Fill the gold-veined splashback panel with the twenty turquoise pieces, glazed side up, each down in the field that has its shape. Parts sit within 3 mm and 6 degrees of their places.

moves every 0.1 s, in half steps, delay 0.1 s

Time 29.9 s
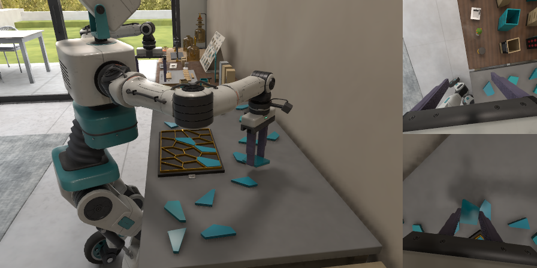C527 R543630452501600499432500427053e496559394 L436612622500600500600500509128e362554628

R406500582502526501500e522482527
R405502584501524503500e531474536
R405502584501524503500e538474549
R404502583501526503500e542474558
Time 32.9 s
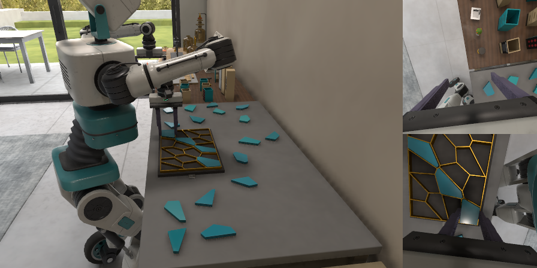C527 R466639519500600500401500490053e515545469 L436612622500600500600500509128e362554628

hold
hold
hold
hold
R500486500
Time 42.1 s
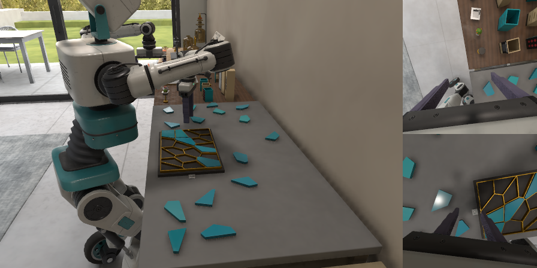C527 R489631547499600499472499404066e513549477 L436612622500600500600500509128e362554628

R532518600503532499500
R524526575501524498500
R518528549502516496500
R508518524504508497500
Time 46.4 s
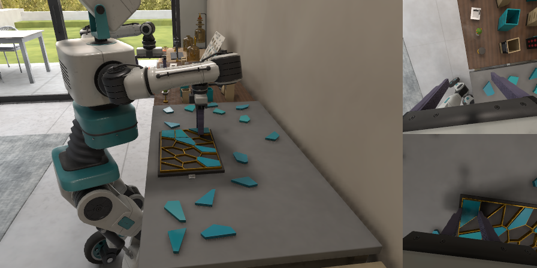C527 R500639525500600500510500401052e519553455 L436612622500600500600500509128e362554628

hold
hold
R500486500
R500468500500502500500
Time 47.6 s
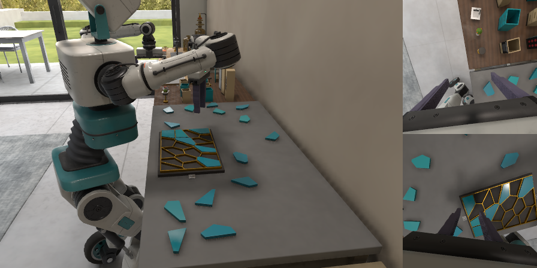C527 R499613525500600500463500407055e516539452 L436612622500600500600500509128e362554628

R498500499500500500500
R500500500
hold
B500500493
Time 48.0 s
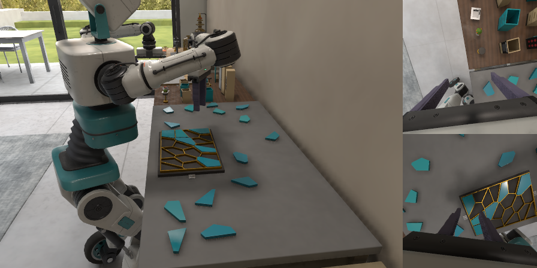C527 R500612525500600500461500408055e516539452 L436612622500600500600500509128e362554628

B502500481
R501502498 B504500468
L503500499 B505500456
L503500499 B506500445
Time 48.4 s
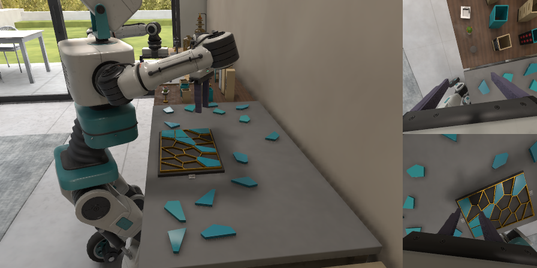C527 R503612517500600500453500412055e513539442 L449612619500600500600500500128e375554631

B507499437
R501500498 L503500499 B508499432
B508499428
B508500427
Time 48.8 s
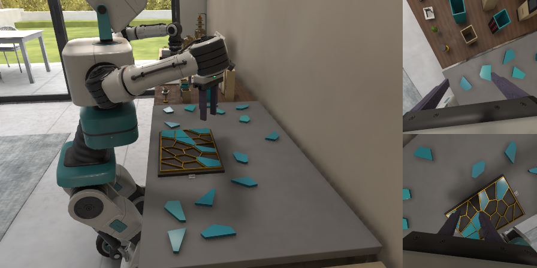C527 R508612499500600500438500422055e506539426 L474612609500600500598500482128e399554634

B508500428
B508500432
B507499439
B506499448
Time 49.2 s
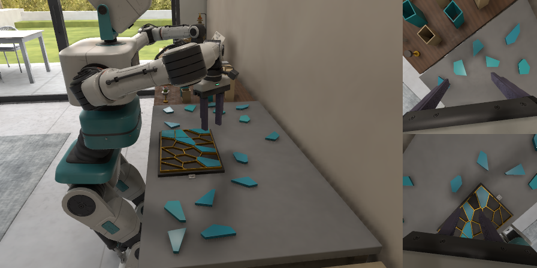C527 R510612477500600500422500437055e491539406 L500612592500600500592500461128e434554633

B504500458
R499500502 L499500502 B503500470
L498500504 B502500483
R501500503 L498500504 B498500494
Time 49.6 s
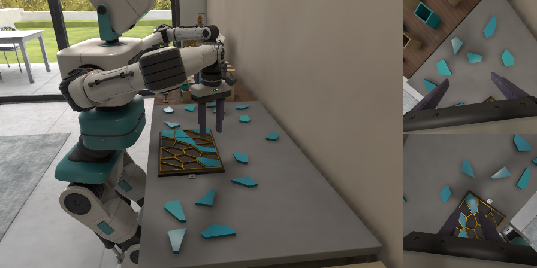C527 R508612464500600500415500447055e479539395 L513612580500600500587500450128e455554627

B487500498
R497498501 B471500496
B457500493
B450500491
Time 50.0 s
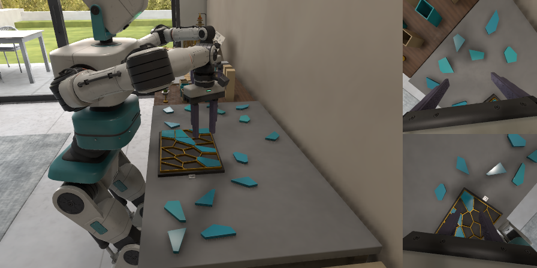C527 R497612464500600500415500448055e467539395 L502612580500600500586500449128e445554628

B451501491
B458501493
B471500495
B488500498
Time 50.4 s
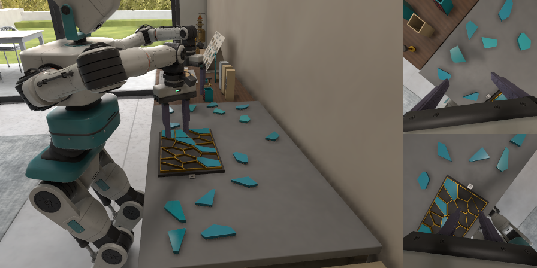C527 R477611464500600500414500450055e446539395 L485612580500600500585500447128e429554628

hold
hold
hold
hold
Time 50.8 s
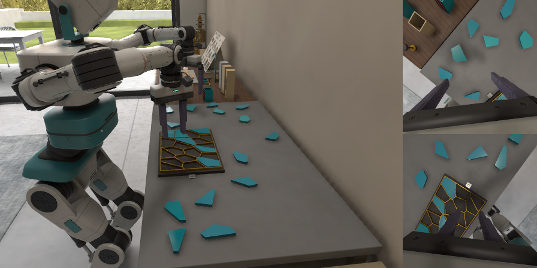C527 R477612464500600500414500450055e446539395 L485612579500600500585500447128e429554628

hold
hold
R500506482500512500533 L501500512500498500500
R503512459500526500500 L503500529500496500500
R505520428500542500500 L504500549500492500500
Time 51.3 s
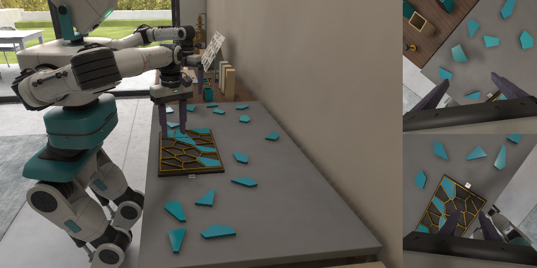C527 R477612462500600500412500453055e445539394 L485612581500600500585500448128e429554629

R506528404500558500500 L506500564500490500500
R505532388500568500500 L504500554500492500500
R509534381500572500500e435520438 L504500536
R508534378500574500500 L503500517500498500500
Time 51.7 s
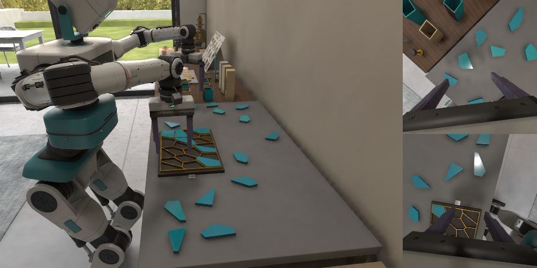C527 R478618442500600501400500493088e435544381 L486612592500600500588500453128e423557631

R508534378497574501500
R508536378497574501500 L500500500
R510534379498574499500
R508530378498574499500
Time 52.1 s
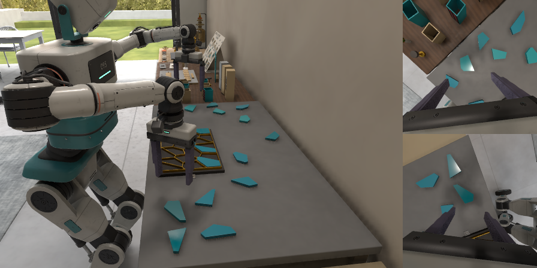C527 R481627412500600501416500555088e418552368 L487612594500600499589500454128e422557631

R507526380498572499500e458512481
R507524385500568500500
R508522396500564500500
R506526422497548501500
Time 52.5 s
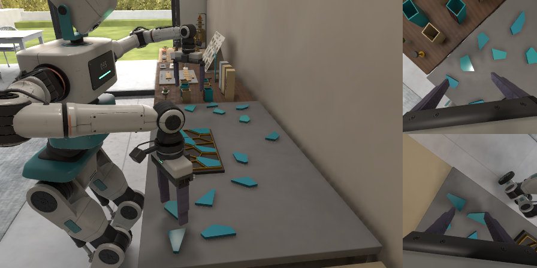C527 R482633386500600501458499591088e410555365 L487612594500600499589500454128e422557631

R503526450497530501500
R503516477498514499500
R501506494
hold
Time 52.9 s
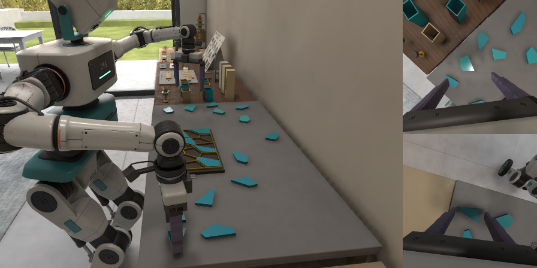C527 R483637376500600500477499597088e410556365 L487612594500600500589500454128e422557631

hold
hold
hold
R502500501
R503500499
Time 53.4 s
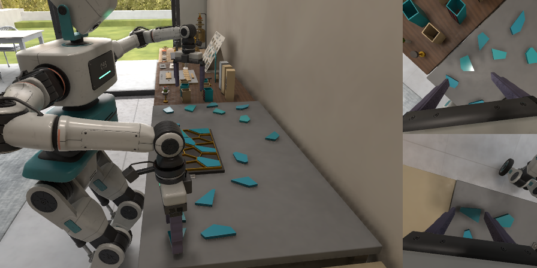C527 R483637376500600500477500597088e410556365 L487612594500600500589500454128e423557631

R503500499
hold
hold
R497508501
R497518501
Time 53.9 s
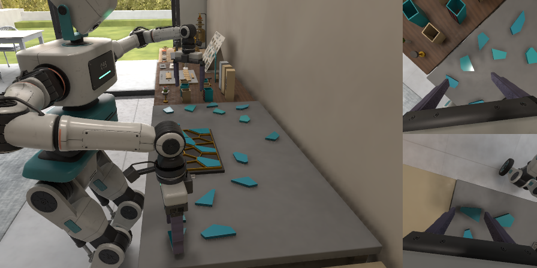C527 R483637376500600500476500597088e410556365 L487612594500600500589500454128e423557631

R497522501
R500520500
R500514500
R500508500500500500460
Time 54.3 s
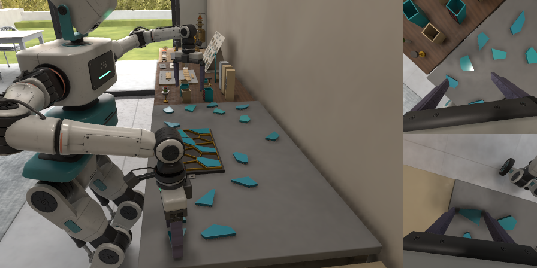C527 R483642376500600500476500597088e410558365 L487612594500600500589500454128e423557631

R500502500500502500460
R500500500500502500460
hold
R502500501500498500460
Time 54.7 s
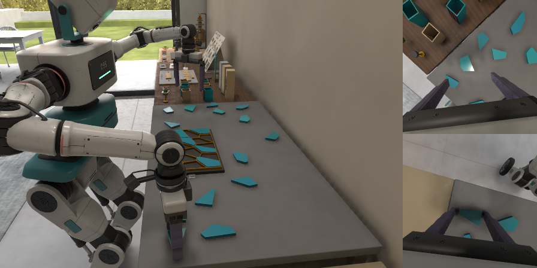C527 R483642376500600500477500597069e410558365 L487612594500600500589500454128e423557631

R500500500500498500490
R500498500500500500490
R500484500500500500490
R501468503500502500500
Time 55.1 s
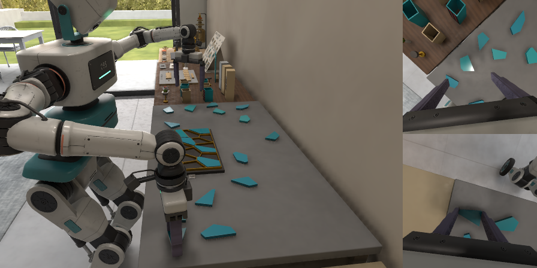C527 R483642376500600500477500597069e411558365 L487612594500600500589500454128e423557631

R503450520500508500500
R508442542500516500500
R514456574500530500500e523472512
R518480601500542500500
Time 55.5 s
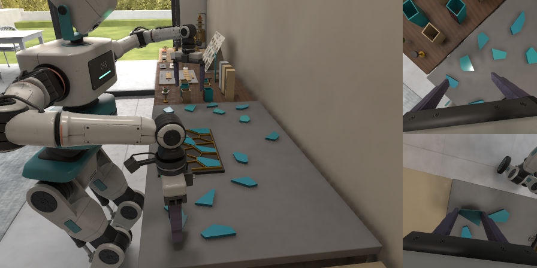C527 R484632381500600500483500599069e411555365 L487612594500600500589500454128e423557631

R521494616500548500500
R522500624502550501500
R521500625502552501500
R520500627502552501500e574478553
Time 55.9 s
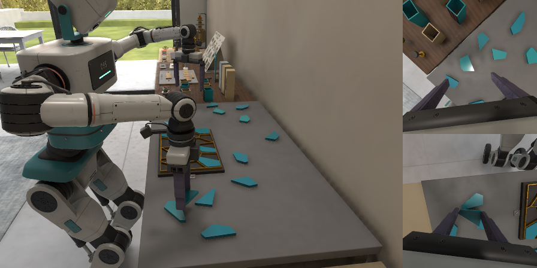C527 R488630406500600499518501598069e423550371 L487612594500600500589500454128e423557631

R523500626501552498500
R523498626501552498500
R523500626503552499500
R523500626500554500500
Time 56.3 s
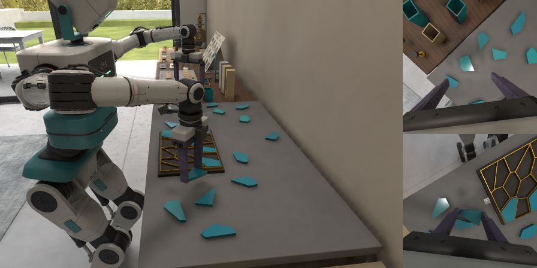C527 R493630434500600499555501584069e439546384 L487612594500600500589500454128e423557631

R521500625500554500500
R523498626501552498500e554490597
R523500626501552498500e547492602
R522500624501552498500e539498608
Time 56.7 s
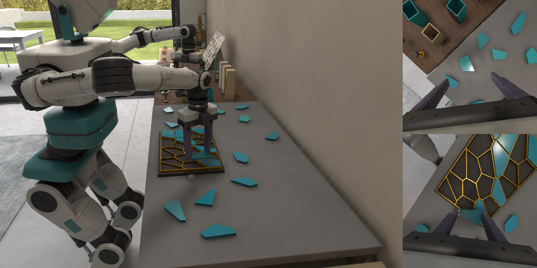C527 R499630466499600499586501551069e456544411 L487612594500600500589500454128e423557631

R522500619501548498500
R519504608501544498500
R514514583503534499500
R511524553501522498500
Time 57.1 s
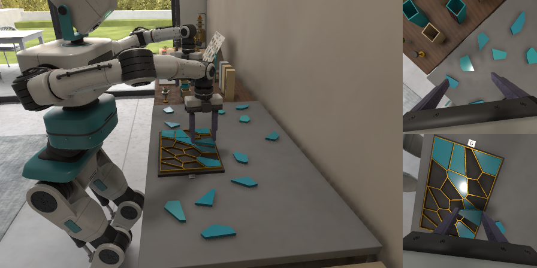C527 R503630489499600499598501521069e461546429 L487612594500600500589500454128e423557631

R506524523501510498500
R502514505
R501506498
R501502498500500500500
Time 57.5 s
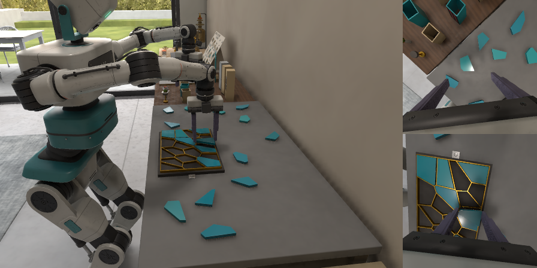C527 R504635496500600500599500511069e462549436 L487612594500600500589500454128e423557631

hold
hold
R499502502
R499504502
R499508502500502500500
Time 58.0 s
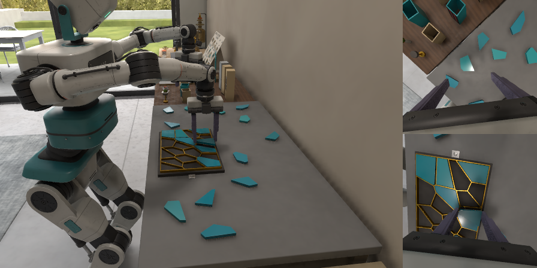C527 R504635496500600500599500511069e462549437 L487612594500600500589500454128e423557631

R500512500
R500512500
R500508500500500500510
R500504500500500500508
